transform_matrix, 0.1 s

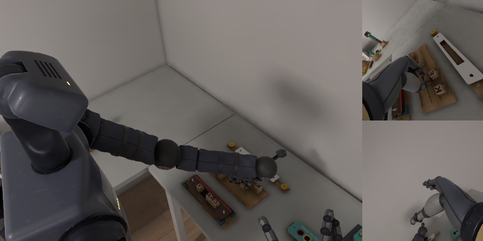R 418 -277 1305, 50 87 3, 85 -50 20, 96, tips 15 -12 123, 21 106 124, 4 106 125, -13 107 122, -28 104 102. L 566 122 854, 0 0 -100, 22 -98 0, 6, tips 15 -31 125, 15 -61 127, 6 -43 74, -10 -40 66, -21 -39 59. Camera 145 -516 1878, 24 70 -67, 90 -42 -12
right matrix: -0.187 0.846 0.499 0.418 0.070 -0.496 0.866 -0.277 0.980 0.196 0.034 1.305; gripper: 0.096; thumb: 0.015 -0.012 0.123; index: 0.021 0.106 0.124; middle: 0.004 0.106 0.125; ring: -0.013 0.107 0.122; little: -0.028 0.104 0.102
left matrix: 0.975 0.220 0.003 0.566 0.220 -0.975 0.002 0.122 0.003 -0.001 -1.000 0.854; gripper: 0.006; thumb: 0.015 -0.031 0.125; index: 0.015 -0.061 0.127; middle: 0.006 -0.043 0.074; ring: -0.010 -0.040 0.066; little: -0.021 -0.039 0.059

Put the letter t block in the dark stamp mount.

right matrix: -0.186 0.846 0.500 0.418 0.070 -0.496 0.865 -0.277 0.980 0.196 0.033 1.305
left matrix: 0.976 0.220 0.002 0.566 0.220 -0.976 0.001 0.122 0.003 -0.001 -1.000 0.857; gripper: 0.000; thumb: 0.015 -0.037 0.123; index: 0.016 -0.054 0.124; middle: 0.006 -0.043 0.071; ring: -0.010 -0.040 0.063; little: -0.021 -0.039 0.057
